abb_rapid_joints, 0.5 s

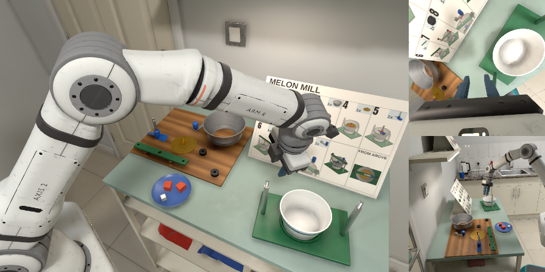R joints 25 36 85 19 60 -9, 635 -204 174, 13 25 -96, -42 -86 -28, 34. Torso joints 525. Base. Camera 224 -432 693, 45 60 -66, 75 -65 -8
MoveAbsJ [25.4,36.1,84.8,19.0,59.5,-9.2], vmax, fine, tool0;
g_MoveTo 33.6;
Set_torso [525.2];
Set_base [0.0,0.0,0.0];

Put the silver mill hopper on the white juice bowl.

MoveAbsJ [14.1,35.7,90.5,28.5,51.8,-5.0], vmax, fine, tool0;
Set_base [-0.2,0.0,0.0];
